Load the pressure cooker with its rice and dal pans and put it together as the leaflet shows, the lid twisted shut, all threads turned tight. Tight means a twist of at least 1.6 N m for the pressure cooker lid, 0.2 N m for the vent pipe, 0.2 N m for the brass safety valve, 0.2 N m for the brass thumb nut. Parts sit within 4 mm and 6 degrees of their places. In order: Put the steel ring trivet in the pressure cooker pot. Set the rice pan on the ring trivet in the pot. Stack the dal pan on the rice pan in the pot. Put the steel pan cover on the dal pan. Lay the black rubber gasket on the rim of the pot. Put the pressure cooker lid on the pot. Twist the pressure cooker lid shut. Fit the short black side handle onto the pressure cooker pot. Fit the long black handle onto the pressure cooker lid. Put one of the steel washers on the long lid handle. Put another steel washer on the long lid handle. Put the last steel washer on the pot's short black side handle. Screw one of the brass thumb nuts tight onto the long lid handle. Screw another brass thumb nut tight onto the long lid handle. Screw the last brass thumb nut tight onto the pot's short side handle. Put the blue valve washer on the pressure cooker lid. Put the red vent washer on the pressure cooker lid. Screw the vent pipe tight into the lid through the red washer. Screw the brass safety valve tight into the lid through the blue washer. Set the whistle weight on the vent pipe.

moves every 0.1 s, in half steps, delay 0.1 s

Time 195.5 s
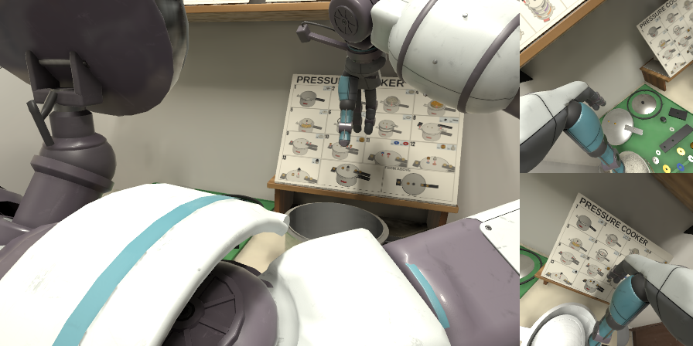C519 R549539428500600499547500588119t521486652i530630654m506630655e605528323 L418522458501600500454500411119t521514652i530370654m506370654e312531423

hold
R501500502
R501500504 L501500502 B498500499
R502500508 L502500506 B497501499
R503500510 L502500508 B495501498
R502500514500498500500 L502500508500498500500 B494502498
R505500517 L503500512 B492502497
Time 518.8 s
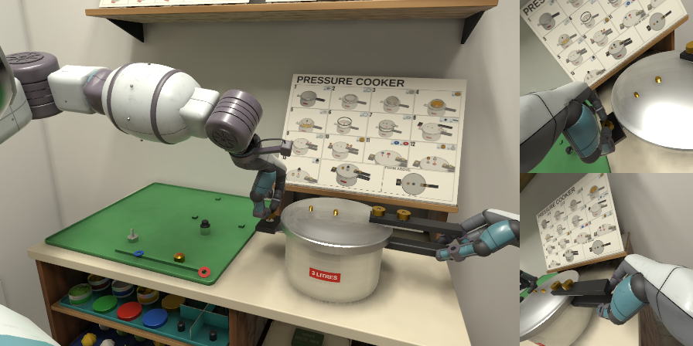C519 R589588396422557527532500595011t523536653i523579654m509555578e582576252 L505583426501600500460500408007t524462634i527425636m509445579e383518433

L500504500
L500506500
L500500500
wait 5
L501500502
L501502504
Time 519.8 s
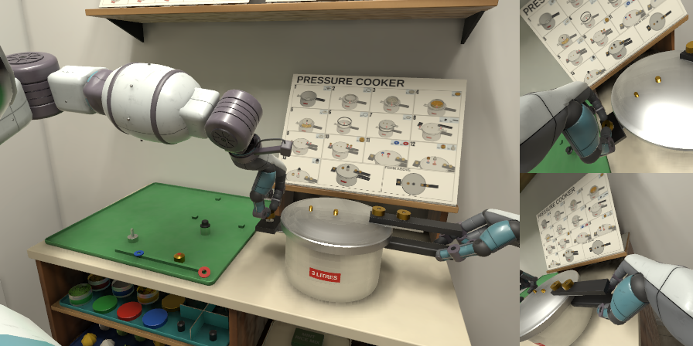C519 R589588396422557527532500595011t523536653i523579654m509555578e582576252 L505583426501600500460500408007t524462634i527425635m509445579e383518433

L502502506
L499502504
L497502503
L496500499
L495500495
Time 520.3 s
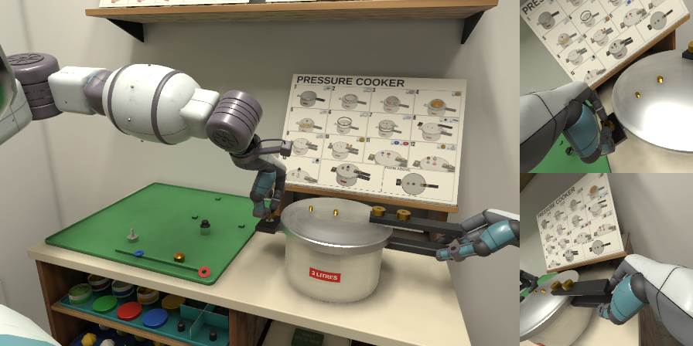C519 R589588396422557527532500595011t523536653i523579654m509555578e582576252 L505584427501600500460500408007t525462634i527425635m509445579e383518434

L496500493
L500500492
L504500493
L505502497
L506502500
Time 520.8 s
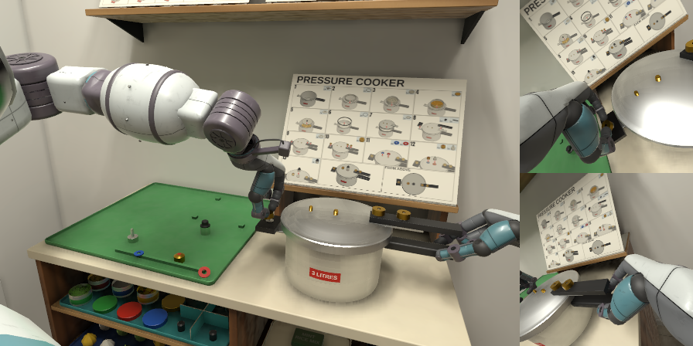C519 R589588396422557527532500595011t523536653i523579654m509555578e582576252 L505583426501600500460500408007t525462634i527425635m509445579e383518433

L507502502
L507502504
L504502507
L500502508
L498504507
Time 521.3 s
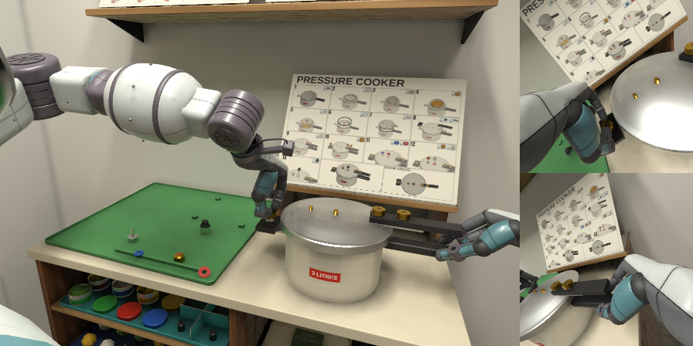C519 R589588396422557527532500595011t523536653i523579654m509555578e582576252 L506583426501600500460500408007t524462634i527425635m509445579e384518434

L497502505
hold
hold
hold
L500502500
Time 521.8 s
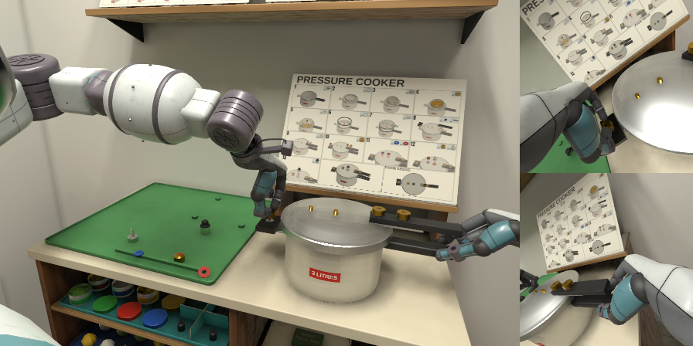C519 R589588396422557527532500595011t523536653i523579654m509555578e582576252 L505583427501600500460500408007t524462634i527425635m509445579e383518434

L499504498
L499508496
L499510496
L497508495
L500498500
hold
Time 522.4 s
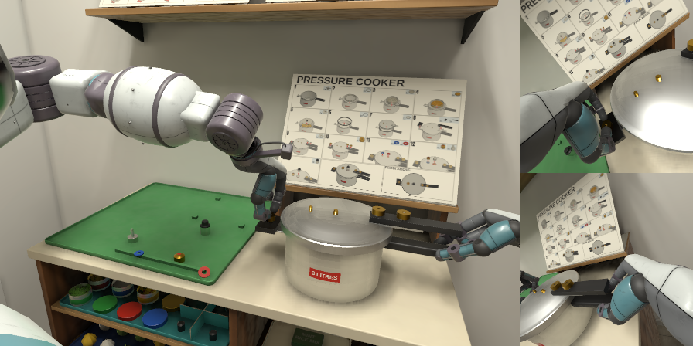C519 R589588396422557527532500595011t523536653i523579654m509555578e582576252 L505585427501600500461500408007t525462633i527425636m509445579e383519434

hold
hold
hold
hold
L497502497497496490500t501488495i501512494
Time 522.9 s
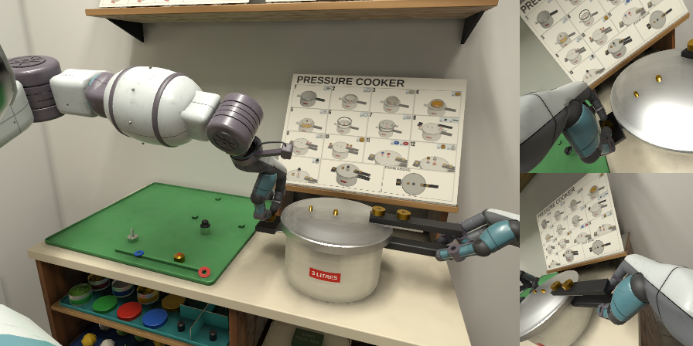C519 R589588396422557527532500595011t523536653i523579654m509555578e582576252 L505584427501600500460500408007t525462633i527425636m509445579e383519434

L497508495495492481500t501496498i501505498
L497514495493490473500t500501500i501500500
L496516493492490471500i501499500
L498518492495492472500
L498514492496494478500t500502500i500499500e472520503
